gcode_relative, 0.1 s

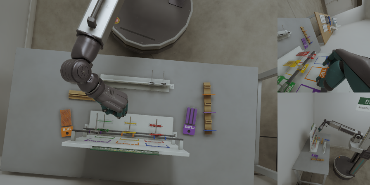R 777 124 1127, 55 14 -82, -27 96 -1, 21, tips 15 20 122, 15 76 123, 7 36 86, -9 31 78, -18 32 70. Base. Camera 777 204 2066, -9 -3 -99, -34 94 0

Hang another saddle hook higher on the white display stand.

G91 G1 X-13.1 Y6.6 Z-16.9 A0.3 B-0.4 C0.0 S20.8
